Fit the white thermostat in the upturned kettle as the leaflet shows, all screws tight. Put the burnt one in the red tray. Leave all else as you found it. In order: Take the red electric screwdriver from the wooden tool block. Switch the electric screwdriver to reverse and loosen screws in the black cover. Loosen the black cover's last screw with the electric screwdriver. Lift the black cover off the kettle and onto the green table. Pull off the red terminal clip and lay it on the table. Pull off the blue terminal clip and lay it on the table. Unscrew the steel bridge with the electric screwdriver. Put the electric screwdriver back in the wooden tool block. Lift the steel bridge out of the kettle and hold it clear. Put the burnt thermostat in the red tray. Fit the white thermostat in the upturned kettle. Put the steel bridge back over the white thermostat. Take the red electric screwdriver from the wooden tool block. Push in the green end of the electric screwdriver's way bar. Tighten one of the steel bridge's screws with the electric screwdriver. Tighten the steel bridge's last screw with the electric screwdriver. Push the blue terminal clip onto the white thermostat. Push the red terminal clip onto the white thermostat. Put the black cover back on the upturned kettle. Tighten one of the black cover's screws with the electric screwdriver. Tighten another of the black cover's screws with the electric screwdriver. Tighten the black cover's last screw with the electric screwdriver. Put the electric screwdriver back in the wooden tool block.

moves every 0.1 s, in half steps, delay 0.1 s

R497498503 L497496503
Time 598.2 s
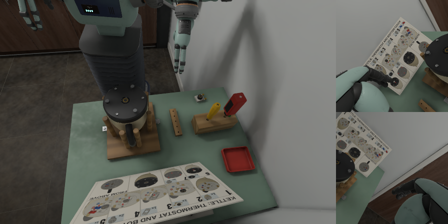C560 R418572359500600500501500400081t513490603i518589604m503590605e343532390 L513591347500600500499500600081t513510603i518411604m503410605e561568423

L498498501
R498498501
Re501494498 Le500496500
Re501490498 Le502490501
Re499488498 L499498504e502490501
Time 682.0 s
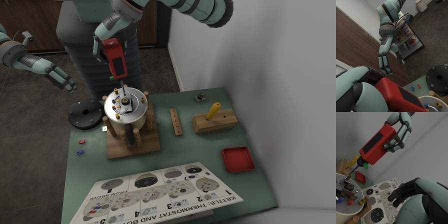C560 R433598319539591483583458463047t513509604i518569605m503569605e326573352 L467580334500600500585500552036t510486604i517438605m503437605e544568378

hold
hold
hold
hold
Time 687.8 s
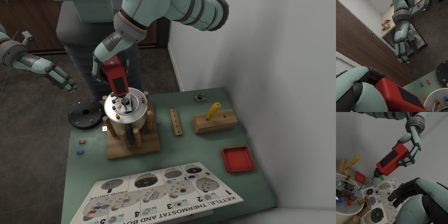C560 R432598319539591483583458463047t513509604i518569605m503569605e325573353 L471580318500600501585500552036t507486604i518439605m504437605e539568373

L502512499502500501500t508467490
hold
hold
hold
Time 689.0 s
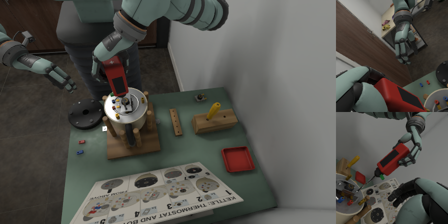C560 R432598319539591483583458463047t513509604i518569605m503569605e325573353 L470580317499600501585500552036t508486604i518439605m504437605e539568372

hold
L502514501
hold
hold
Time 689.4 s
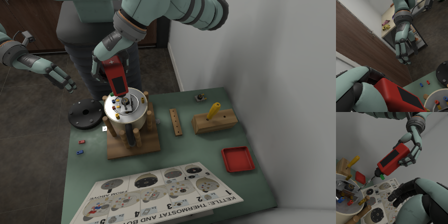C560 R432598319539591483583458463047t513509604i518569605m503569605e325573353 L470579317499600501585500552036t508486604i518439605m504437605e539568372

L503514503
hold
L502514501
L502514501
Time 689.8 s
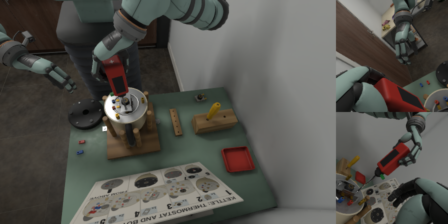C560 R432598319539591483583458463047t513509604i518569605m503569605e325573353 L471579318499600501585500552036t508486604i518439605m504437605e539567372

hold
hold
hold
hold
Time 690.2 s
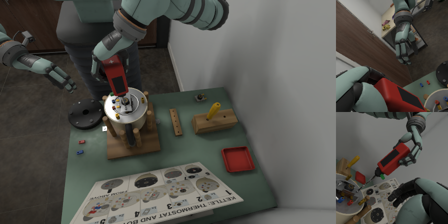C560 R432598319539591483583458463047t513509604i518569605m503569605e325573353 L470579317500600501585500552036t508486604i518439605m504437605e539567372

hold
hold
hold
L502512501
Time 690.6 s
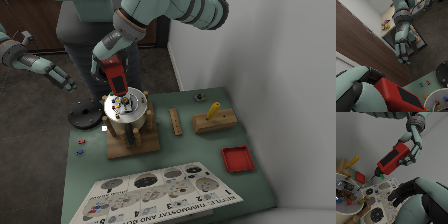C560 R432598319539591483583458463047t513509604i518569605m503569605e325573353 L470579317499600501585500552036t508486604i518439605m504437605e539567372

L502504501
L501498502
L501498502
hold
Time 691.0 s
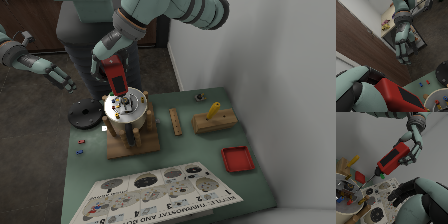C560 R433598319539591483583458463047t513509604i518569605m503569605e325573352 L471579317500600501585500552036t509486604i518439605m504437605e539567372

hold
hold
hold
hold
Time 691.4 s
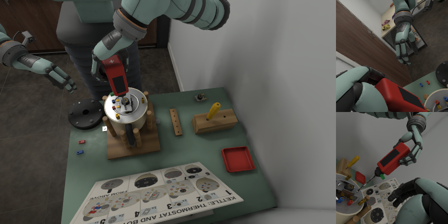C560 R433598319539591483583458463047t513509604i518569605m503569605e325573353 L471579317500600501585500552036t509486604i518439605m504437605e539567372

hold
hold
hold
hold
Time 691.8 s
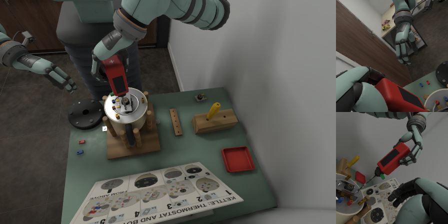C560 R433598319539591483583458463047t513509604i518569605m503569605e325573353 L471579317500600502585500552036t509486604i518439605m504437605e539567372

hold
hold
hold
hold
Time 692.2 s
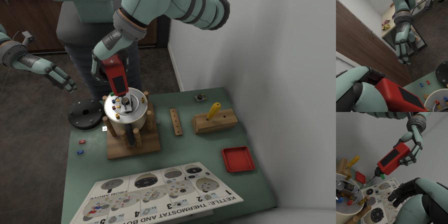C560 R433598319539591483583458463047t513509604i518569605m503569605e325573353 L471579317500600501585500552036t509486604i518439605m504437605e539567372

hold
Lt505466489m500513497
hold
hold
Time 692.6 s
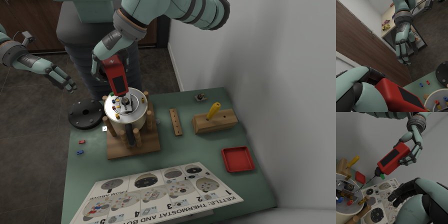C560 R433598319539591483583458463047t513509604i518569605m503569605e325573353 L471579317500600501585500552036t509486604i518439605m504437605e539567372

hold
hold
hold
hold
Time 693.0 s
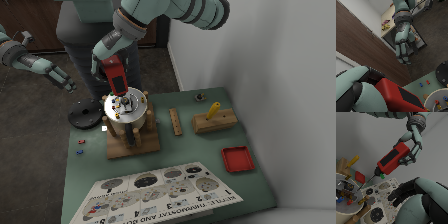C560 R433598319539591483583458463047t513509604i518569605m503569605e325573353 L471579317500600501585500552036t509486604i518439605m504437605e539567372

hold
hold
hold
hold
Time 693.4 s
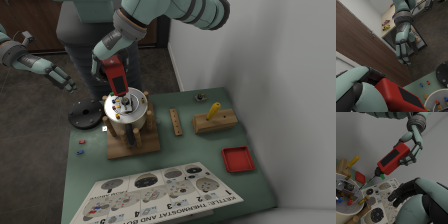C560 R433598319539591483583458463047t513509604i518569605m503569605e325573353 L471579317500600501585500552036t509486604i518439605m504437605e539567372

hold
hold
hold
hold
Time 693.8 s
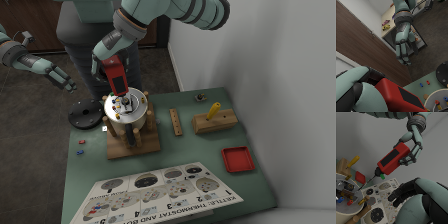C560 R433598319539591483583458463047t513509604i518569605m503569605e325573353 L471579317500600501585500552036t509486604i518439605m504437605e539567372

Lt504466490m500513496
hold
hold
hold
